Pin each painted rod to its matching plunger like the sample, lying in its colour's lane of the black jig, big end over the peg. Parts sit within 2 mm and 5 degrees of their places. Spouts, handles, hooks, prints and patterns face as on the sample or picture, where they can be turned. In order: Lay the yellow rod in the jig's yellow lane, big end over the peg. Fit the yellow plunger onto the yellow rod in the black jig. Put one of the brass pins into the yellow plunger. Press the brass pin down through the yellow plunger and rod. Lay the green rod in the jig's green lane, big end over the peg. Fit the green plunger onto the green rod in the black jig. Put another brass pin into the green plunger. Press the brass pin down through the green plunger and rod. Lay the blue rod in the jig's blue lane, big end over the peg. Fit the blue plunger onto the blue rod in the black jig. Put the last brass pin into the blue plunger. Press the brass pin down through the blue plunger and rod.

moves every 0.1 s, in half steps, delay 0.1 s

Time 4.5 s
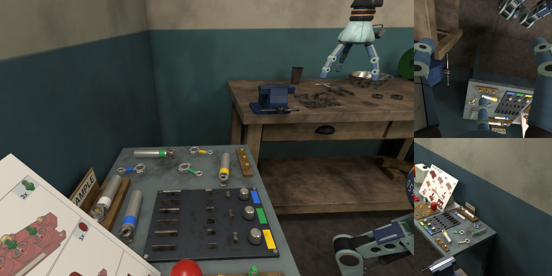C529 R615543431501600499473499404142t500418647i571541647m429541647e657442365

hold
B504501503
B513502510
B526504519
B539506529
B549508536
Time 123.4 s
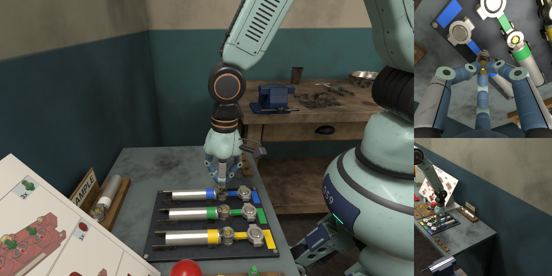C529 R513594362500600500409500459005t500489646i510506646m491505646e558457361

R500514500
R500516500
R500518500
R500520500
R500518500
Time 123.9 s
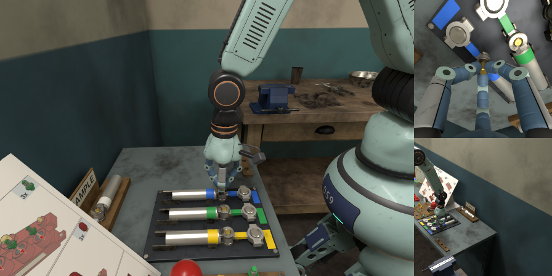C529 R513598362500600500409500459005t500489646i510506646m491505646e555459361

R500512500
R500510500
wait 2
Rt500509496i488493493m512493493
Rt500499500i499500500m501500500
Rt500498500i502501500m498501500
Rt500496500i503502500m496502500
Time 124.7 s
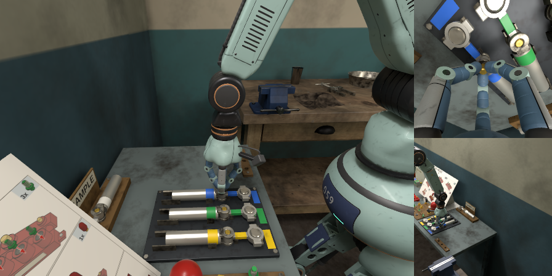C529 R513598362500600500409500459007t500488646i510506646m491505646e554459361

Rt500496499i504503500m496503500
Rt500497500
Rt500498500i504503502m496503502
Rt500501500i505503502m495503502
R500502500t500495500i511507503m488508503
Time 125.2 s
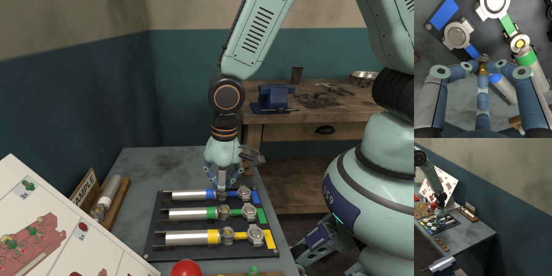C529 R513599362500600500409500459011t500484646i511507644m490506644e554460361

R500496500t500494501i513508504m485509504
R500486500i513507503m486509503
R500470500i502501501m489506502
R502466500t500499500i498498499m500500499
R502472498t500499500i496498499m505497499
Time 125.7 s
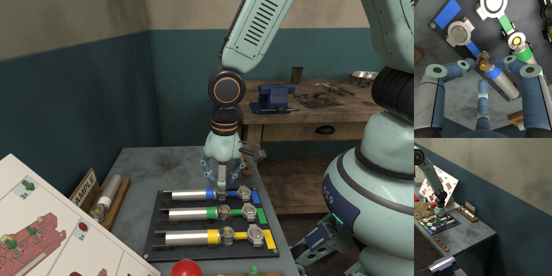C529 R513593362500600500409500459036t500478647i522513647m474515647e558457361

R502484498
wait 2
R500500500
hold
Rt500503500i499499501m501499501
Rt500517500i499501504m500500504
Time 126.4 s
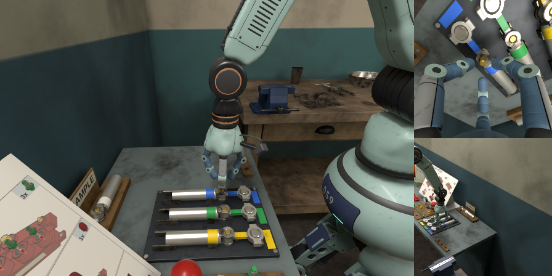C529 R513591361500600500409500459030t500478647i520512647m480512647e560455361

Rt500536496i500503508m499500508
Rt500547487i493500507m505496507
Rt500540483i492499504
Rt500523486
Rt500509493
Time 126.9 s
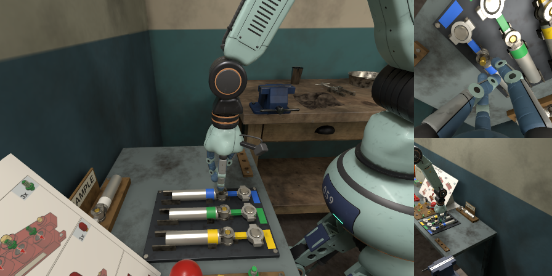C529 R513591361500600500409500459030t500531633i515513655m483509655e560455361

Rt500501499i497498499m502499499
Rt500496502i494495492m510495491
Rt500479513i498495476m504498477
Rt500470516i501497461m498502461
Rt500478510i510502463m492505466
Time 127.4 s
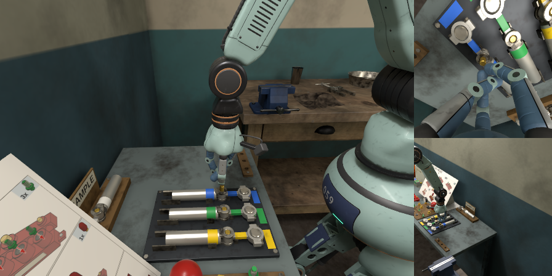C529 R513591361500600500409500459012t500521637i510505635m491503634e560455361

hold
Rt500490505i501503489m499503486
Rt500493503i502502497m497502495
Rt500495502i501501498m498502497
R500500500502500498500
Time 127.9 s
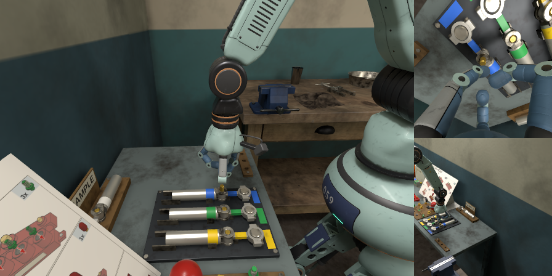C529 R513591361500600500409500459009t500501646i516509610m484509609e560455361

R498502500505500491500
R496506499507500481500
R494508497514500470500
R494510497515500466500
R495512497516500468500
